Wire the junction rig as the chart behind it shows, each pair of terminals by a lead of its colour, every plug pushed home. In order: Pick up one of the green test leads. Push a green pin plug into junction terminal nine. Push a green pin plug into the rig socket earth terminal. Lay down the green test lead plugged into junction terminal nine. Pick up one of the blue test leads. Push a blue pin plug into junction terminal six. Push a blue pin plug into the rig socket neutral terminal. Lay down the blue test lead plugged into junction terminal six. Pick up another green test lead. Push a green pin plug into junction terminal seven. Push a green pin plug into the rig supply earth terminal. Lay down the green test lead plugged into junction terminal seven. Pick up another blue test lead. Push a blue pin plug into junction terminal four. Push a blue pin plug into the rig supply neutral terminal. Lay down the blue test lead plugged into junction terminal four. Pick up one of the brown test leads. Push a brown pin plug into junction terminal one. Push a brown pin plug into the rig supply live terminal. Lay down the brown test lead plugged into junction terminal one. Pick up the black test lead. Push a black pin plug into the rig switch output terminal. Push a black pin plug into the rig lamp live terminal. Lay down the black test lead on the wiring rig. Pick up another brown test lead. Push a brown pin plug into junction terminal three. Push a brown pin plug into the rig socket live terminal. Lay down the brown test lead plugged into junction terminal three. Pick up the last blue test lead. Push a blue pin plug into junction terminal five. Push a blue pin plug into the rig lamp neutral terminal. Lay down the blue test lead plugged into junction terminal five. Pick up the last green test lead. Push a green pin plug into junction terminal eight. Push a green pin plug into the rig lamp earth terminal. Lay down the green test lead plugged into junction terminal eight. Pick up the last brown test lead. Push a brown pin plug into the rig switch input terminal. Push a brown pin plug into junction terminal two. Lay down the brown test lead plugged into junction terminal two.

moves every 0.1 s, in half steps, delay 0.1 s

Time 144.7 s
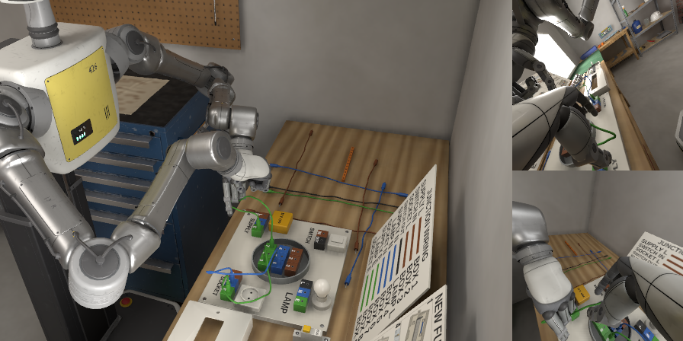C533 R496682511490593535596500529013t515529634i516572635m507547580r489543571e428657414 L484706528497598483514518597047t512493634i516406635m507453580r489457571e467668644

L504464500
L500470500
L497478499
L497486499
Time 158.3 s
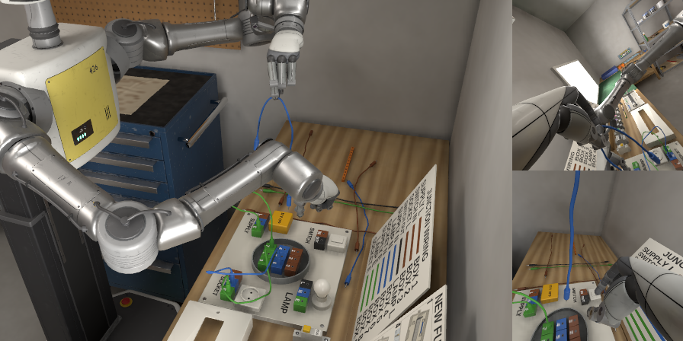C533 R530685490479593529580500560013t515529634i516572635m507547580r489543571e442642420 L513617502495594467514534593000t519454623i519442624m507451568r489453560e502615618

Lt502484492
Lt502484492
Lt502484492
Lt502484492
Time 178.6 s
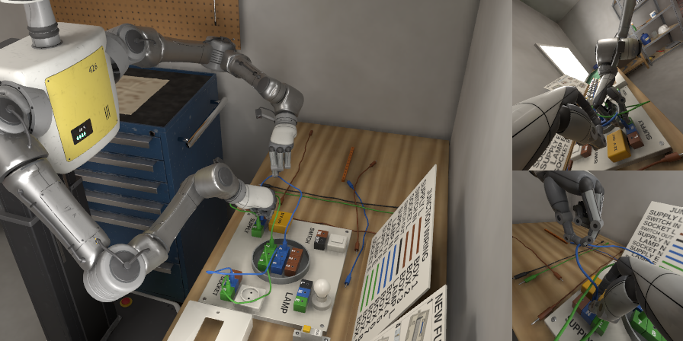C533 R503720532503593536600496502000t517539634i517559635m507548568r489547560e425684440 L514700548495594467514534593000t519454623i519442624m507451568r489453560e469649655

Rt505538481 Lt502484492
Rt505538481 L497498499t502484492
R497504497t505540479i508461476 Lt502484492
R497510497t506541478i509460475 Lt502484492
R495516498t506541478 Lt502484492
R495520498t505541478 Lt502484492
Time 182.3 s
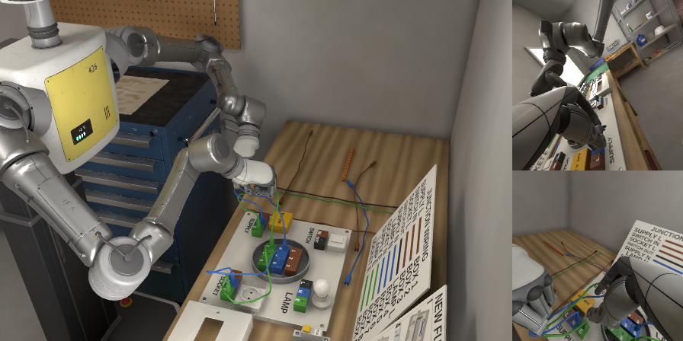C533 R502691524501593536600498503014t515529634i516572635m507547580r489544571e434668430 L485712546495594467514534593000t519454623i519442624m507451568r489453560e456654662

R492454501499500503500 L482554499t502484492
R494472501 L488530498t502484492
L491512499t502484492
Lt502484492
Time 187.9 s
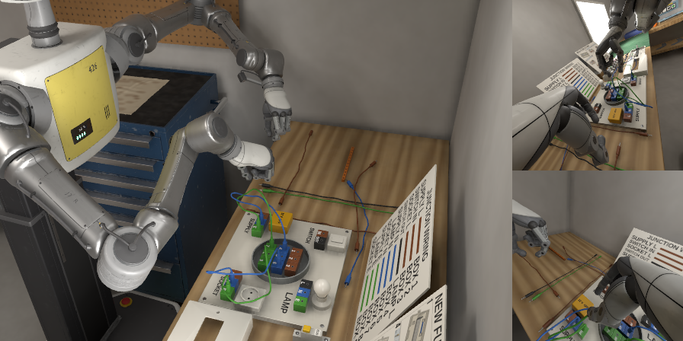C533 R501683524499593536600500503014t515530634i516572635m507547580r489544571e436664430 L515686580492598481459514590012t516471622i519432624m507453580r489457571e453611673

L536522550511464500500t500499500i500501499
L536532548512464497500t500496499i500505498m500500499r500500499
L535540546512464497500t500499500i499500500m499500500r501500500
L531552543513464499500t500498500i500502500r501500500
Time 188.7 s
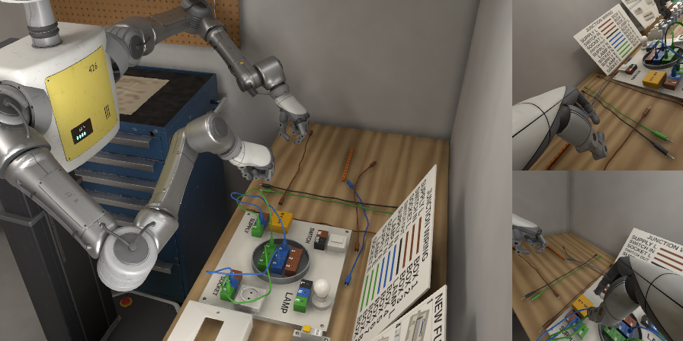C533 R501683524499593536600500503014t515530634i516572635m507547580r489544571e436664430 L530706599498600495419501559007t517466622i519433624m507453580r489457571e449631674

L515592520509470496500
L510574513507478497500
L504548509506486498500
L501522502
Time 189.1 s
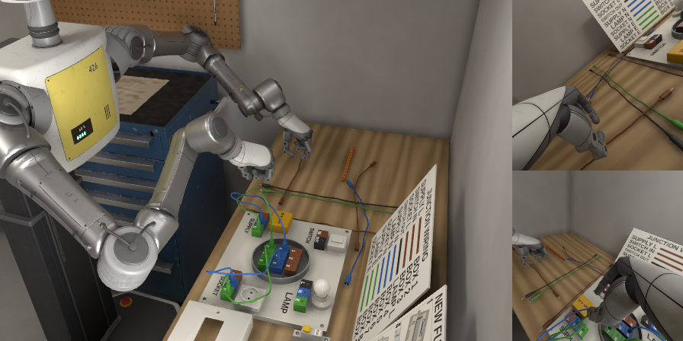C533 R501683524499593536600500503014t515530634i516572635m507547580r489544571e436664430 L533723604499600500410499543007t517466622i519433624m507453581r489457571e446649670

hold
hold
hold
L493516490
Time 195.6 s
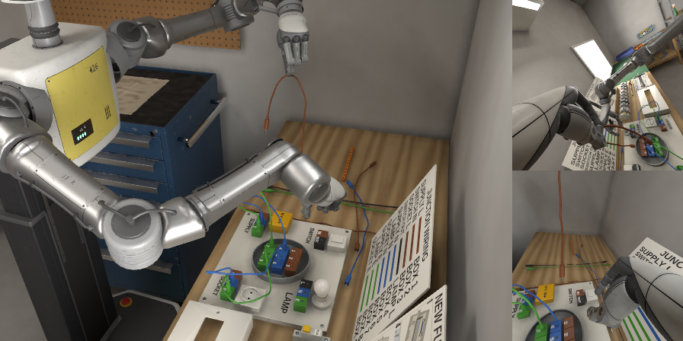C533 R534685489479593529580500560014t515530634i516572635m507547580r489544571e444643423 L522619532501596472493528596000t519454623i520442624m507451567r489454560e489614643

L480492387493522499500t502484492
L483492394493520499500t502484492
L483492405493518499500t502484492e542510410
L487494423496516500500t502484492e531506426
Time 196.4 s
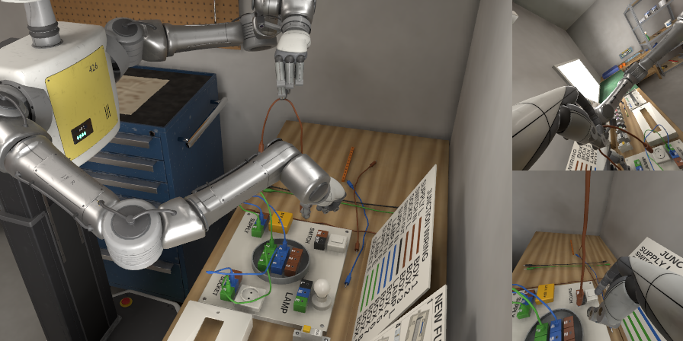C533 R534685489479593529580500559014t515530634i516572635m507547580r489544571e444643423 L517617501495594467514534593000t519454623i520442624m507451567r489454560e503618615

Lt502484492
Lt502484492
Lt502484492
Lt502484492
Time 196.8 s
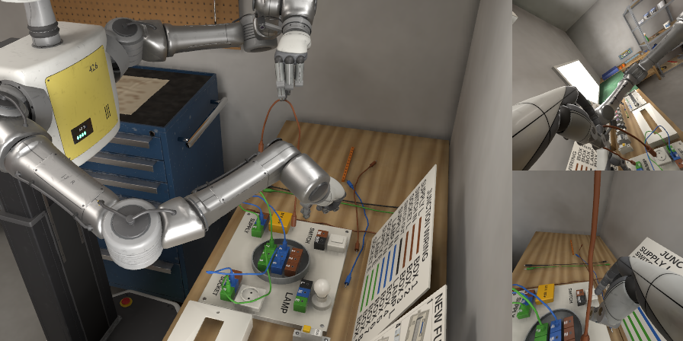C533 R534685489479593529580500559014t515530634i516572635m507547580r489544571e444643423 L517617501495594466514534593000t519454623i520442624m507451567r489454560e503618615

Lt502484492
Lt502484492
Lt502484492
Lt502484492
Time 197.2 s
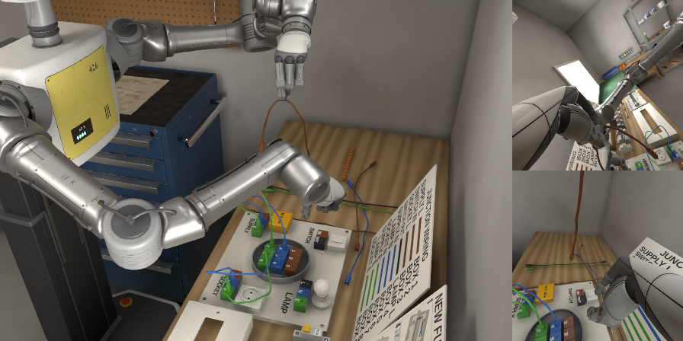C533 R534685489479593529580500559014t515530634i516572635m507547580r489544571e444643423 L517617501495594466514534593000t519454623i520442624m507451567r489454560e503618615

Lt502484492
Lt502484492
Lt502484492
Lt502484492
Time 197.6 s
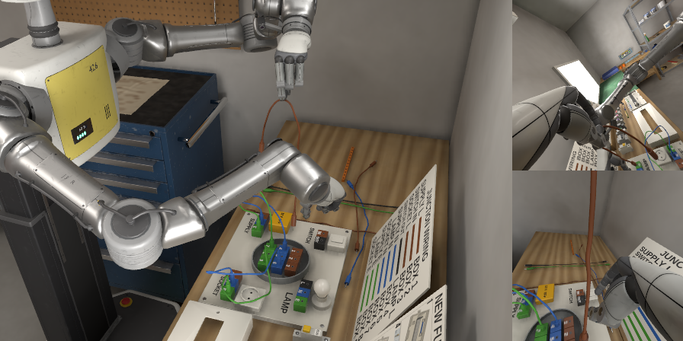C533 R534685489479593529580500559014t515530634i516572635m507547580r489544571e444643423 L517617501495594466514534593000t519454623i520442624m507451567r489454560e503618615

Lt502484492
Lt502484492
Lt502484492
Lt502484492
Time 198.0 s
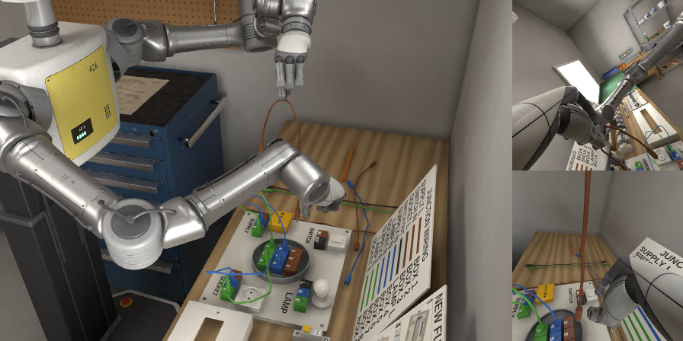C533 R534685489479593529580500559014t515530634i516572635m507547580r489544571e444643423 L517617501495594466514534593000t519454623i520442624m507451567r489454560e503618615

Lt502484492
Lt502484492
Lt502484492
Lt502484492
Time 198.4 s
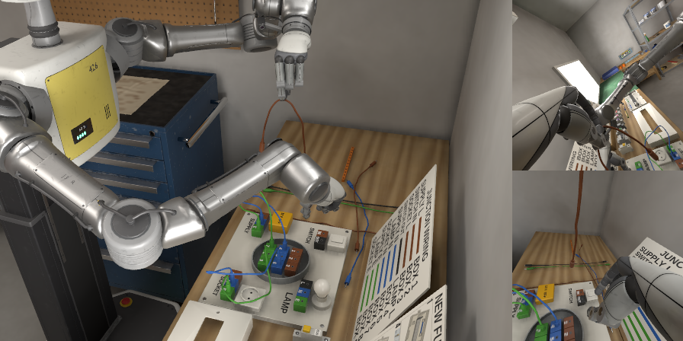C533 R534685489479593529580500559014t515530634i516572635m507547580r489544571e444643423 L517617501495594466514534593000t519454623i520442624m507451567r489454560e503618615

Lt502484492
Lt502484492
Lt502484492
Lt502484492
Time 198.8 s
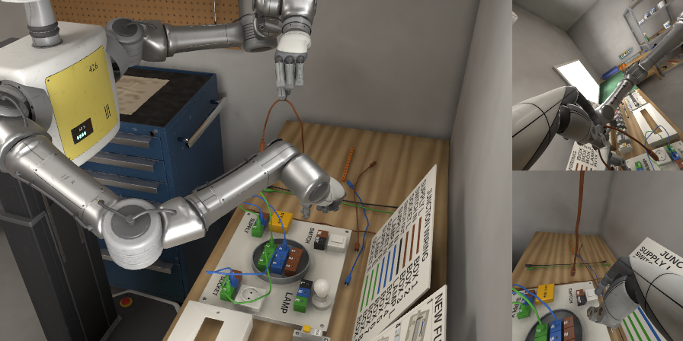C533 R534685489479593529580500559014t515530634i516572635m507547580r489544571e444643423 L517617501495594466514534593000t519454623i520442624m507451567r489454560e503618615

Lt502484492
Lt502484492
Lt502484492
Lt502484492
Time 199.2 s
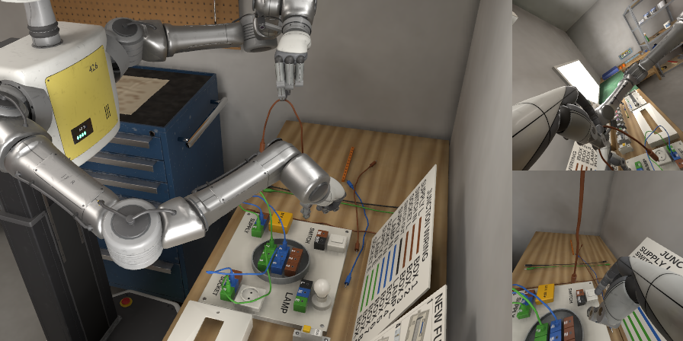C533 R534685489479593529580500559014t515530634i516572635m507547580r489544571e444643423 L517617501495594466514534593000t519454623i520442624m507451567r489454560e503618615

Lt502484492
Lt502484492
Lt502484492
Lt502484492
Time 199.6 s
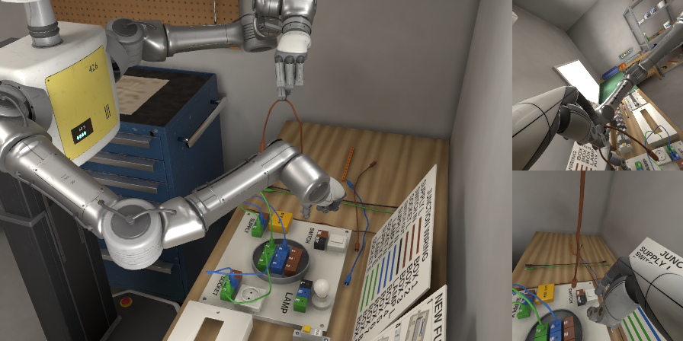C533 R534685489479593529580500559014t515530634i516572635m507547580r489544571e444643423 L517617501495594466514534593000t519454623i520442624m507451567r489454560e503618615

Lt502484492
Lt502484492
Lt502484492
Lt502484492
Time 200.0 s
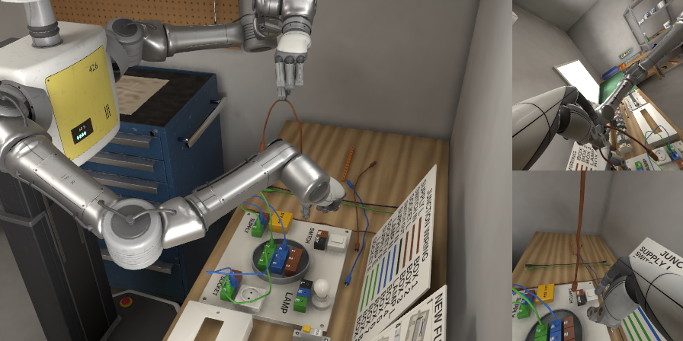C533 R534685489479593529580500559014t515530634i516572635m507547580r489544571e444643423 L517617501495594466514534593000t519454623i520442624m507451567r489454560e503618615

Lt502484492
Lt502484492
Lt502484492
Lt502484492
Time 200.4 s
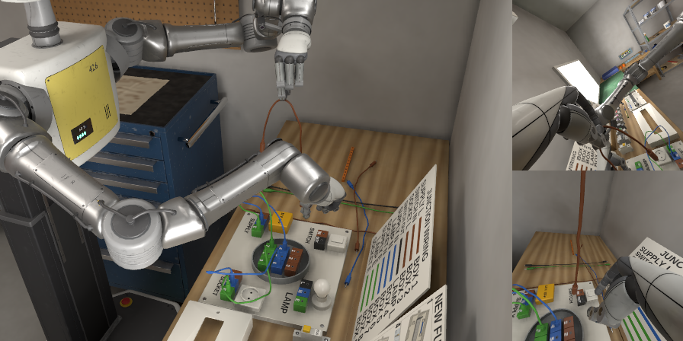C533 R534685489479593529580500559014t515530634i516572635m507547580r489544571e444643423 L517617501495594466514534593000t519454623i520442624m507451567r489454560e503618615

Lt502484492
Lt502484492
Lt502484492
Lt502484492
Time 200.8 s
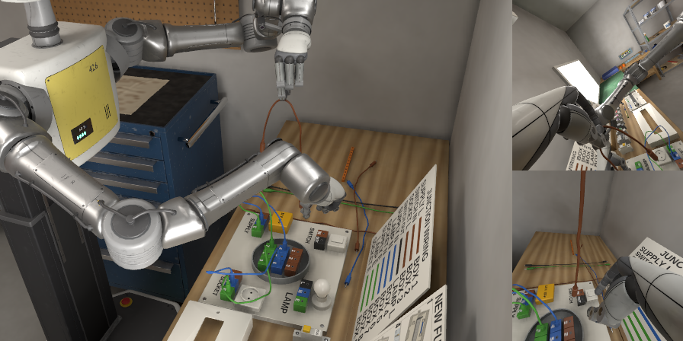C533 R534685489479593529580500559014t515530634i516572635m507547580r489544571e444643423 L517617501495594466514534593000t519454623i520442624m507451567r489454560e503618615

Lt502484492
Lt502484492
Lt502484492
Lt502484492
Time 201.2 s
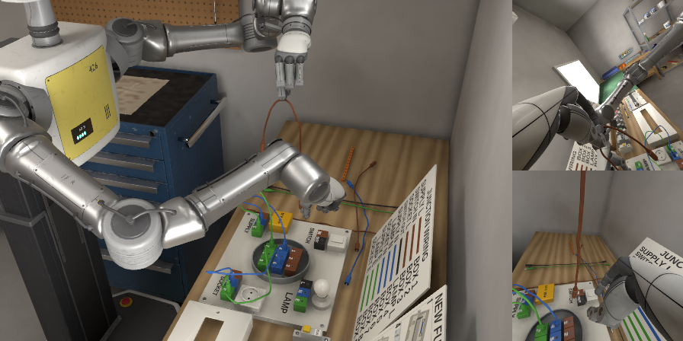C533 R534685489479593529580500559014t515530634i516572635m507547580r489544571e444643423 L517617501495594466514534593000t519454623i520442624m507451567r489454560e503618615

Lt502484492
Lt502484492
Lt502484492
Lt502484492
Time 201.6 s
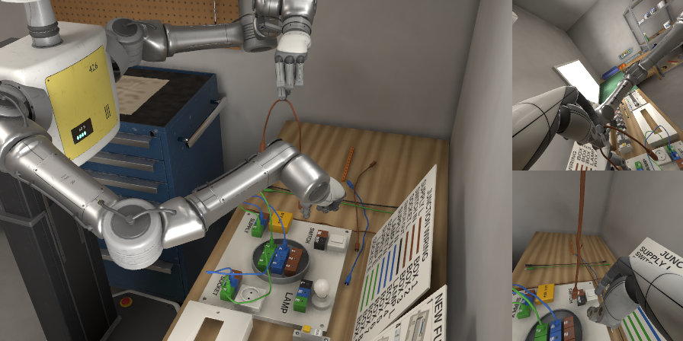C533 R534685489479593529580500559014t515530634i516572635m507547580r489544571e444643423 L517617501495594466514534593000t519454623i520442624m507451567r489454560e503618615

Lt502484492
R494498507502500499500t499496500i500504500 Lt502484492
R486496517506500498500t499495500 Lt502484492
R476496530508500499500 Lt502484492
R470496537508500499500 Lt502484492
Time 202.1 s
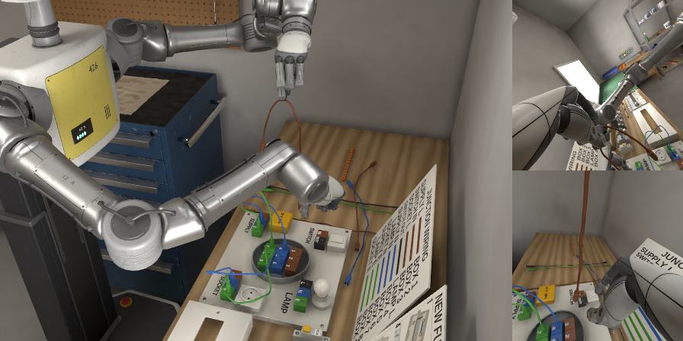C533 R532685492480593531580498559019t514526634i516575635m507547580r489544571e443645423 L517617501495594466514534593000t519454623i520442624m507451567r489454560e503618615

R472496536i500501500 Lt502484492
R479498526 Lt502484492
R487498514502500499500 Lt502484492
R492498506 Lt502484492
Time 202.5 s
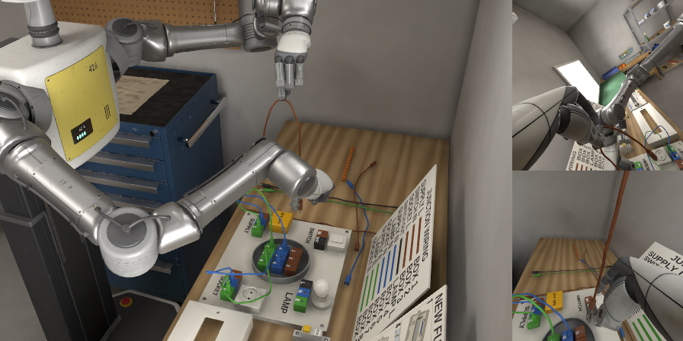C533 R528684498480592534580496559021t514525634i516576635m507547580r489544571e441647422 L517617501495594466514534593000t519454623i520442624m507451567r489454560e503618615

Lt502484492
Lt502484492
Lt502484492
R497498497 Lt502484492
R495500493497500499500 Lt502484492
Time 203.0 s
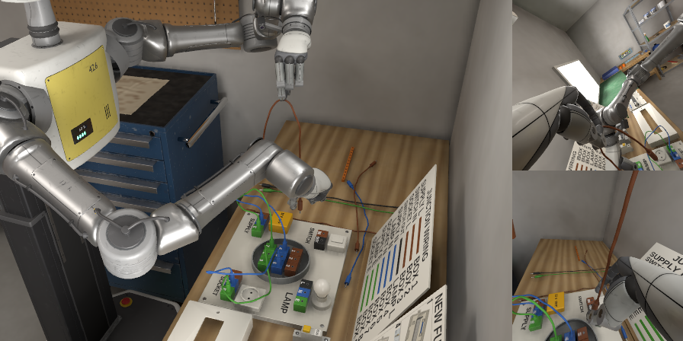C533 R527684499480592535580495559021t514525634i516576635m507547580r489544571e441647422 L517617501495594466514534593000t519454623i520442624m507451567r489454560e503618615

R496500491496500500500 Lt502484492
R497498493 Lt502484492
R496498495498500501500 Lt502484492
Lt502484492
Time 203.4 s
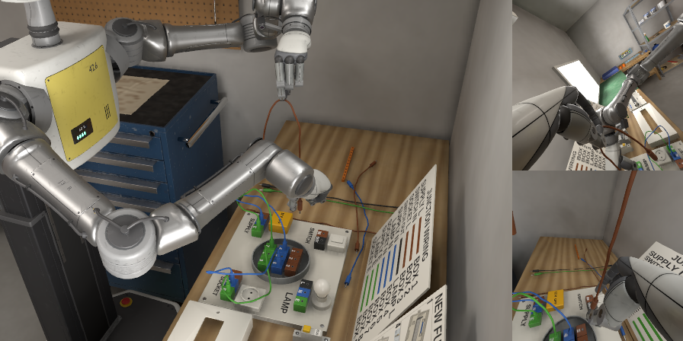C533 R527685497480592533580496559021t514525634i516576635m507547580r489544571e441646421 L517617501495594466514534593000t519454623i520442624m507451567r489454560e503618615

Lt502484492
Lt502484492
Lt502484492
Rt501504500i500497500 Lt502484492
Rt501505500i500496500 Lt502484492
Rt501505500i500496500 Lt502484492
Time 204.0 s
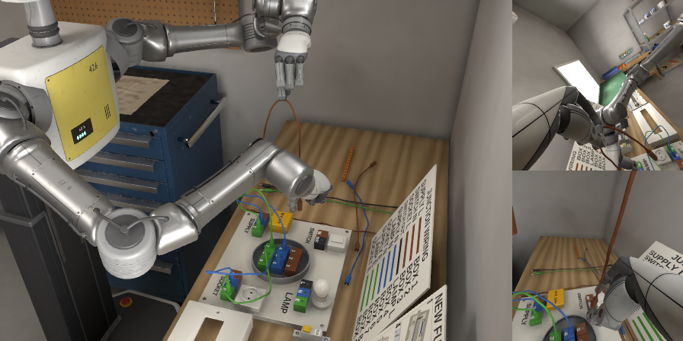C533 R527685497480592532580497559017t515528634i517574635m507547580r489544571e441646421 L517617501495594466514534593000t519454623i520442624m507451567r489454560e503618615

Rt501504500i500495500 Lt502484492
Rt501504500i500496500 Lt502484492
Ri500495500 Lt502484492
Rt501503500i500495500 Lt502484492
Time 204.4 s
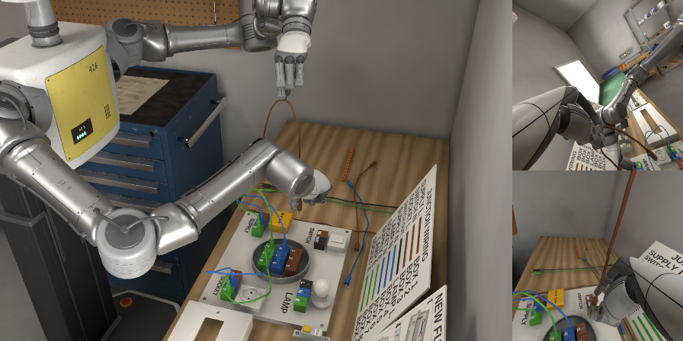C533 R527685497480592532580497559009t516532634i517569635m507547580r489544571e441646421 L517617501495594466514534593000t519454623i520442624m507451567r489454560e503618615

Rt500503500i500495500 Lt502484492
Rt500504500i500495500 Lt502484492
Rt501504500i501495500 Lt502484492
Rt501504500i501495500 Lt502484492
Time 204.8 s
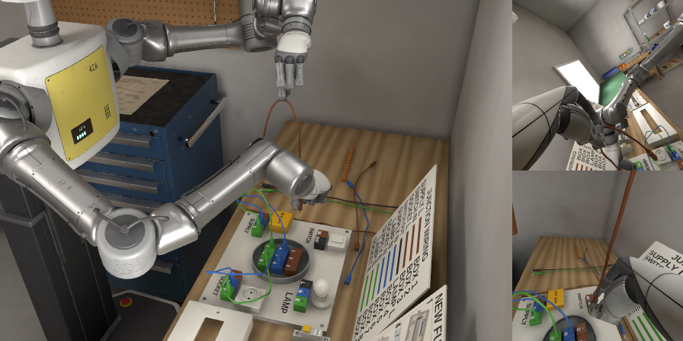C533 R527685497480592532580497559003t516536634i517563636m507547580r489544571e441646421 L517617501495594466514534593000t519454623i520442624m507451567r489454560e503618615

Rt500502500 Lt502484492
Rt501513496i502486495m500500499r500500499 Lt502484492
Rt503527489i505473487m500500496r500500497 Lt502484492
Rt505537481i507465479 Lt502484492
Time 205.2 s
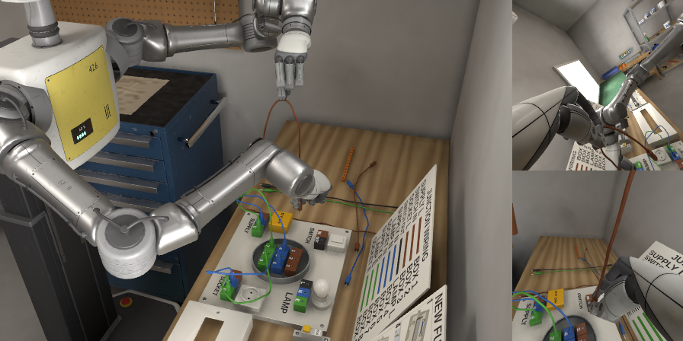C533 R527685497480592532580497559000t516538634i517560635m507547579r489544570e441646421 L517617501495594466514534593000t519454623i520442624m507451567r489454560e503618615

Rt504537481m500500497r500500497 Lt502484492
Rt505537481i508465480m500500497r500500497 Lt502484492
Rt504537482m500500497r500500497 Lt502484492
Rt505536482m500500497r500500497 Lt502484492
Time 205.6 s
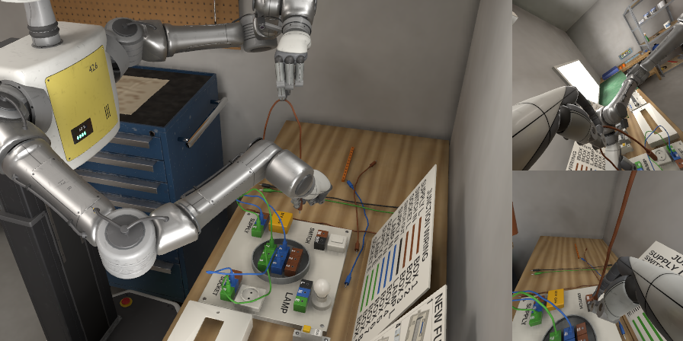C533 R527685497480592532580497559000t517539634i517560635m507548574r489544566e441646421 L517617501495594466514534593000t519454623i520442624m507451567r489454560e503618615

Rt505536482i508464479m500500497r500501497 Lt502484492
Rt505536481m500500497r500501497 Lt502484492
R497502499t505536481m500500497r500501497 L503508501t502484492
R496512500500502500500t505536481m500500497r500501498e503502501 L514524507t502484492
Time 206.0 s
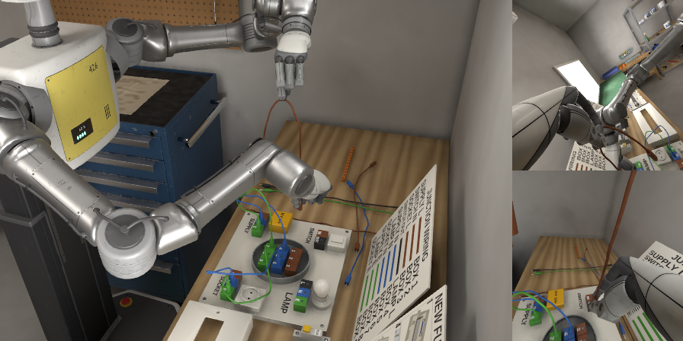C533 R527685497480592532580497559000t517539634i517560635m507548571r489545562e441647421 L517617501495594466514534593000t519454623i520442624m507451567r489454560e503619615

R496526502500504500500t505536482m500500497 L530548513t502484492
R497538503499508498500t505536482m500501498r500502499 L544570521t502484492
R497546503499510498500t505536482 L553582523t502484492
R495548504500510500500t505536482 L554588525t502484492
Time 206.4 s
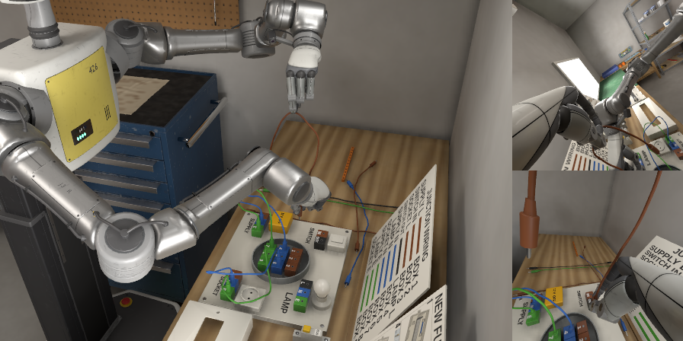C533 R527693498482593533583497555000t517539634i517560635m507549568r489547560e439650421 L526631505494594466514534593000t519454623i520442624m507451567r489454560e501627618

R494550502500510500500t505536482 L554588525t502484492
R494550502499510498500t504536482 L553588523t502484492e492538501
R495548504499508498500t504536482 L551584522t502484492
R495546504500508500500t504536482 L545580520t502484492
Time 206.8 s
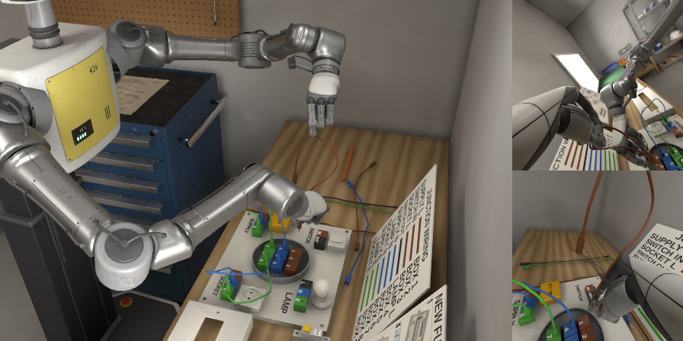C533 R527703498484593534587497550000t517539634i517560635m507549568r489547560e437657423 L538650510494594466514534593000t519454623i520442624m507451567r489454560e499635619

R494544502500510500500t504536482 L532568515t502484492
R496542502499510498500t504536482 L512552508t502484492
R496532502499506498500t504536482 L499532503t502484492
R496518502499504498500t504536482 L496518502t502484492
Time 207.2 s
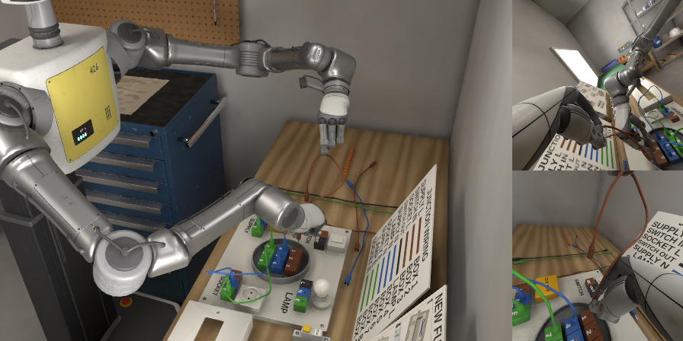C533 R527712499486593534589497545000t517539634i517560635m507549568r489547560e435662425 L542661512494594466514534593000t519454623i520442624m507451567r489454560e498641618

R496510500t504536482 L496508500t502484492
Rt504536482 Lt502484492
Rt504536482 Lt502484492
Rt504536482 Lt502484492
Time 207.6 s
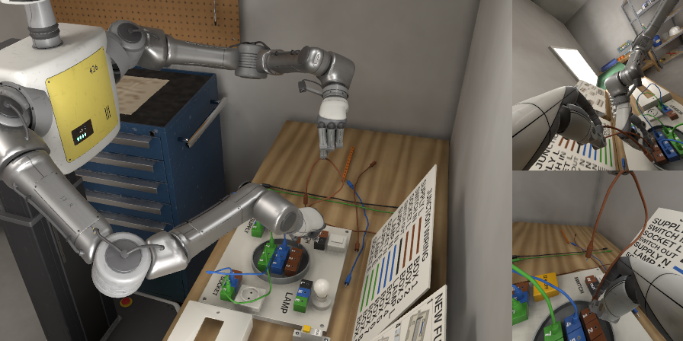C533 R527714499487593534590497544000t517539634i517560635m507549568r489547560e434664426 L542663512495594466514534593000t519454623i520442624m507451567r489454560e498642619

Rt504536482 Lt502484492
Rt504536482 Lt502484492
Rt504536482 Lt502484492
R497496499t504536482 Lt502484492
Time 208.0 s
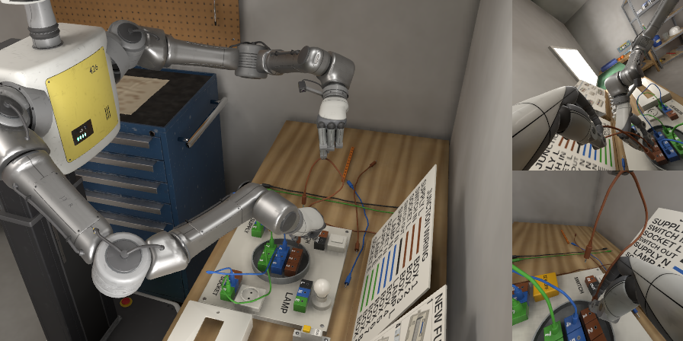C533 R527714499487593534590496544000t517539634i517560635m507549568r489547560e434664425 L542663512495594466514534593000t519454623i520442624m507451567r489454560e498642619

Rt504536482 Lt502484492
Rt504536482 Lt502484492
Rt504536482 Lt502484492
Rt504536482 Lt502484492
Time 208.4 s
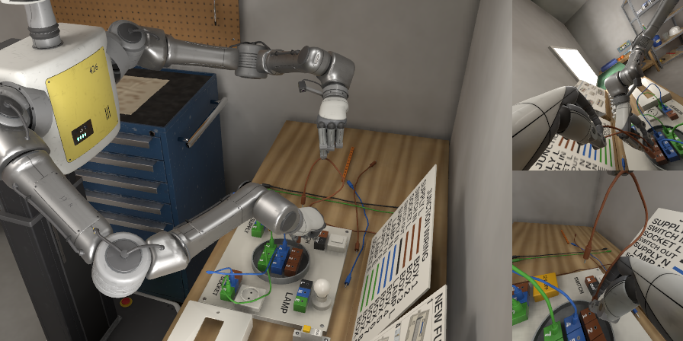C533 R527713499487593534590496544000t517539634i517560635m507549568r489547560e434663425 L542663512495594466514534593000t519454623i520442624m507451567r489454560e498642619

Rt504536482 Lt502484492
R496506500t504536482 Lt502484492
R496516500501500502500t504536482 Lt502484492
R496522500t504536482 Lt502484492
R497520499t504536482 Lt502484492
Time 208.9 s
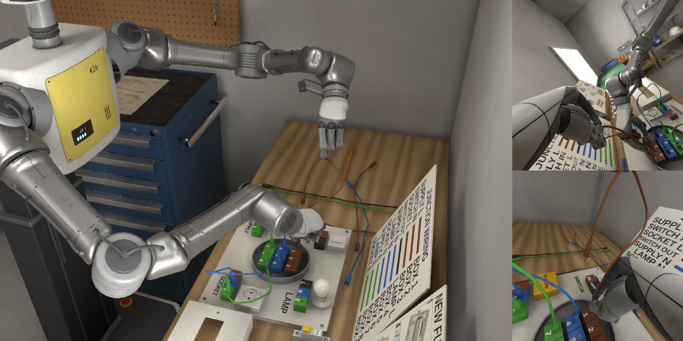C533 R526716499486593535590497544000t517539634i517560635m507549568r489547560e434665426 L542663512495594466514534593000t519454623i520442624m507451567r489454560e498642619

R497518499t504536482 Lt502484492
R496514500t504536482 Lt502484492
R496510500t504536482 Lt502484492
R497508499t504536482 Lt502484492
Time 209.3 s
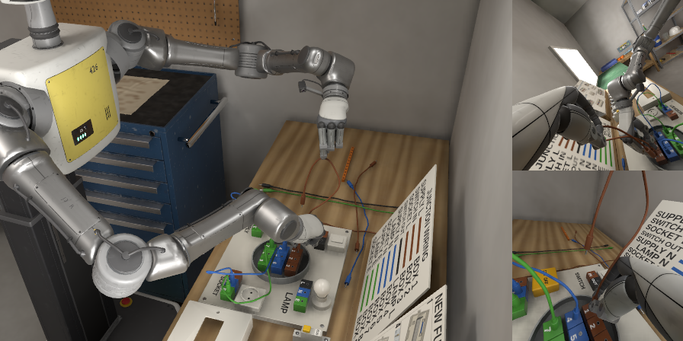C533 R526719499486593535590497544000t517539634i517560635m507549568r489547560e434666427 L542663512495594466514534593000t519454623i520442624m507451567r489454560e498642619

Rt505537482i508463479 Lt502484492
Rt505537482 Lt502484492
Rt505537482 Lt502484492
Rt505537482 Lt502484492
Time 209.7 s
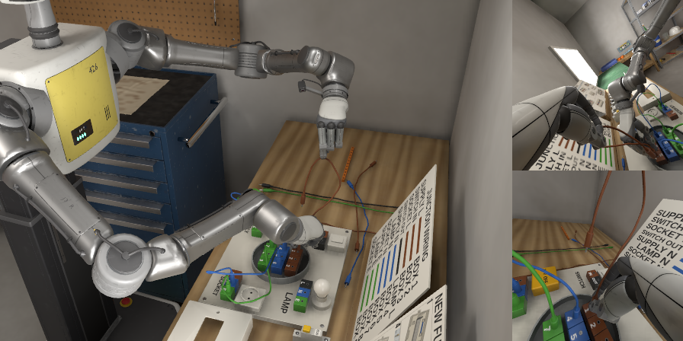C533 R526720499486593535590497544000t517540634i517561635m507549568r489547560e434666427 L542663512495594466514534593000t519454623i520442624m507451567r489454560e498642618

R496504500t505538480i509461477 Lt502484492
R495508498t505539479i509460476 Lt502484492
R495514498t505540478i509459475 Lt502484492
R495520498t505539479 Lt502484492
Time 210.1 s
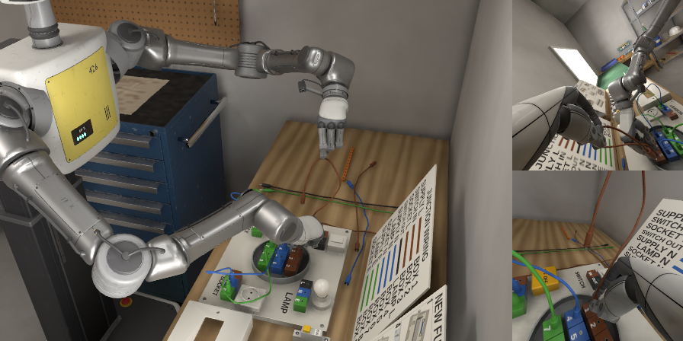C533 R526720499486593535590497544000t517540634i517561635m507549568r489547560e433667428 L542663512495594466514534593000t519454623i520442624m507451567r489454560e498642618

R493522499t505539479 Lt502484492
R492524497t505539479 Lt502484492
R492528497498500501500t505539479 Lt502484492
Rt505539479 Lt502484492
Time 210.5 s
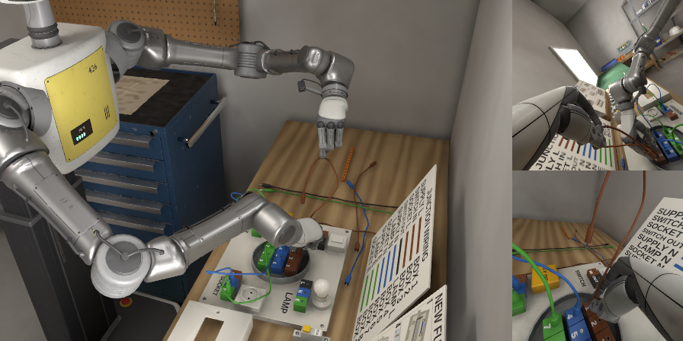C533 R526722499487593535590496544000t517541633i517561636m507549568r489547560e433667428 L542662512495594466514534593000t519454623i520442624m507451567r489454560e498642618

Rt505539479 Lt502484492
Rt505539479 Lt502484492
Rt505539479 Lt502484492
Rt505536482i508461478 Lt502484492
R495510498t503529487i506468484m500500499r500500499 Lt502484492
R497502499t502521492i504475490 Lt502484492
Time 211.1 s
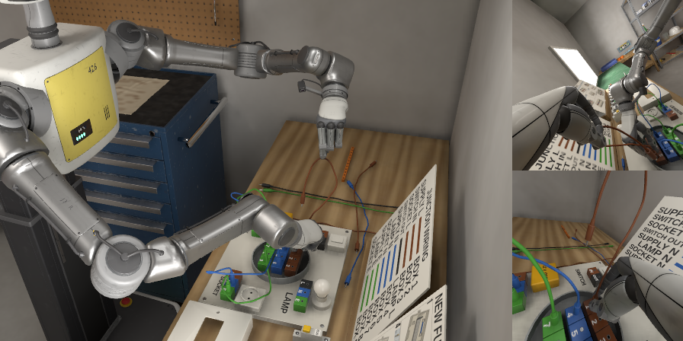C533 R526723499487593535590496544000t517541633i517561636m507549568r489547560e433668428 L542663512495594466514534593000t519454623i520442624m507451567r489454560e498642618

R497498499t501515495i503482493 Lt502484492
R498496501t501512497i502485495 Lt502484492
R498494501t501510497i501488496e507490501 Lt502484492
R496492500t501509498i501491497 Lt502484492
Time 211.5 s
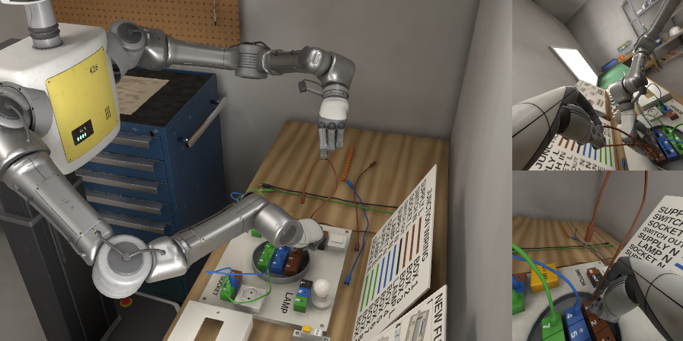C533 R526722499486593534590497544001t517538634i518561636m507549567r489547559e434667428 L542663512495594466514534593000t519454623i520442624m507451567r489454560e498642618

Rt501508498i501492498m500500501r500500501 Lt502484492
R497494499t501507498i501493498m500499502r500499502 Lt502484492
Rt501506498m500499503r500499503 Lt502484492
Rt501505498m500499503 Lt502484492
Ri500494498m500500503r500499502 Lt502484492
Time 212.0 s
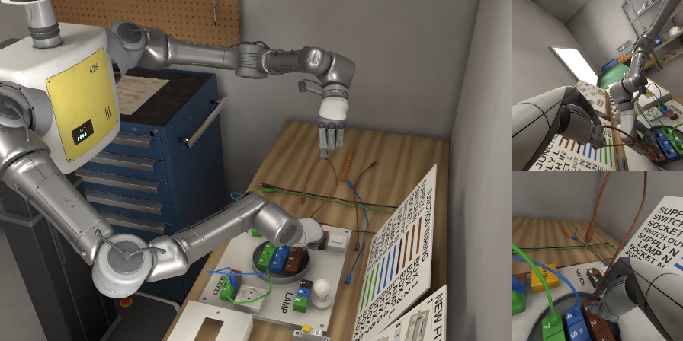C533 R526722499486593534590497544001t516538635i518562636m507548570r489546562e434666428 L542663512495594466514534593000t519454623i520442624m507451567r489454560e498642619

Rr500499502 Lt502484492
R496494500t501505499m500500502r500499502 Lt502484492
Ri501495498 Lt502484492
R497494499m500499502r500500501 Lt502484492
